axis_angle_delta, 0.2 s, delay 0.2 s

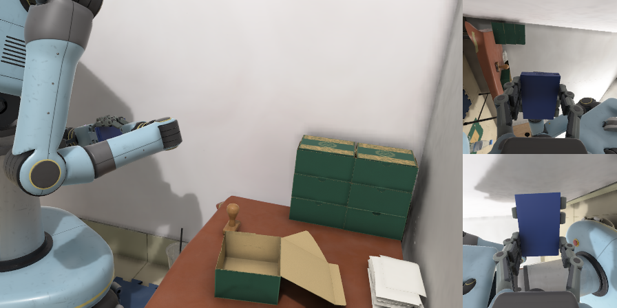R 271 -21 168, -18 95 -26, 9 -25 -96, 67. L 320 8 165, 33 -90 29, -10 27 96, 66. Camera -276 -1034 547, 67 65 -35, 71 -70 6

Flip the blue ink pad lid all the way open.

right position: 0.2 -0.4 0.0; rotation: 0.93 0.37 -0.01 6.8; gripper: 5.0
left position: 0.0 0.1 0.1; rotation: -0.93 -0.36 -0.10 0.5; gripper: 5.5
